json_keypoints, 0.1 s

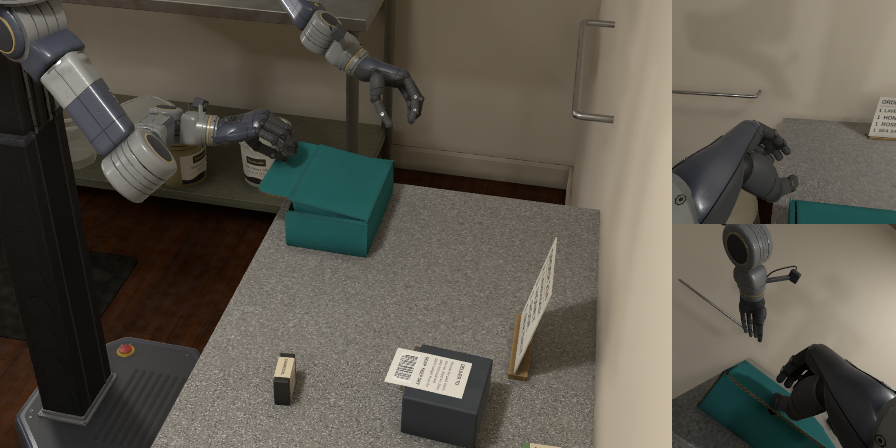R 447 14 124, 73 11 -67, 66 11 74, 14, tips 15 33 124, 21 62 125, 4 62 125, -13 63 121, -27 64 110. L 648 122 164, 36 -57 -74, -92 -36 -17, 30, tips 15 -24 125, 22 -69 125, 4 -69 125, -13 -70 122, -28 -72 109. Base. Camera 918 -1479 1031, -20 80 -57, 97 24 0
{"right": {"points": [358.7, 0.7, 203.9, 435.5, 12.6, 110.8, 458.2, 16.2, 136.4], "thumb": [15.3, 32.8, 124.5], "index": [20.8, 62.2, 125.2], "middle": [3.9, 62.3, 125.1], "ring": [-12.9, 62.6, 121.1], "little": [-27.2, 64.2, 109.6]}, "left": {"points": [605.0, 190.0, 253.2, 625.1, 112.8, 160.1, 671.0, 130.6, 168.7], "thumb": [15.0, -23.8, 124.7], "index": [21.6, -68.8, 125.2], "middle": [3.7, -68.9, 125.3], "ring": [-12.6, -69.6, 121.6], "little": [-27.8, -72.0, 109.5]}, "base": [0.0, 0.0, 0.000]}

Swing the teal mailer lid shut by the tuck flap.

{"right": {"points": [358.6, 0.6, 199.8, 434.2, 12.4, 105.5, 458.9, 16.3, 133.0], "thumb": [15.3, 30.5, 124.8], "index": [20.8, 62.0, 125.2], "middle": [3.9, 62.8, 124.8], "little": [-27.1, 64.2, 109.6]}, "left": {"points": [623.3, 148.8, 242.7, 636.1, 74.0, 146.4, 683.3, 88.3, 154.6], "ring": [-12.6, -69.4, 121.4], "little": [-27.8, -72.2, 109.5]}}
